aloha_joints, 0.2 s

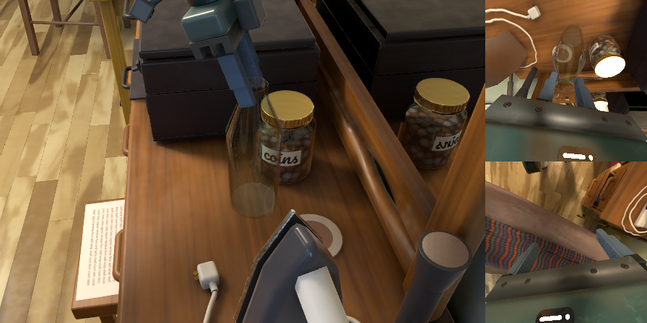R joints 110 6 -90 74 -71 97 -111, 467 26 1077, 0 0 -100, 0 100 0, 110. L joints 46 115 -49 106 96 -67 31, 335 587 1006, 30 18 -94, -52 85 0, 35. Torso joints 356. Camera 685 248 1319, -54 51 -67, 68 73 0
[0.794, 2.011, -0.853, 1.858, 1.684, -1.168, 0.541, 0.31, 1.928, 0.112, -1.577, 1.288, -1.238, 1.700, -1.945, 1.00, 0.356]

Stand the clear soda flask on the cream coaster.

[0.713, 1.843, -0.696, 1.711, 1.594, -1.271, 0.565, 0.27, 1.928, 0.112, -1.577, 1.286, -1.238, 1.700, -1.946, 1.00, 0.356]
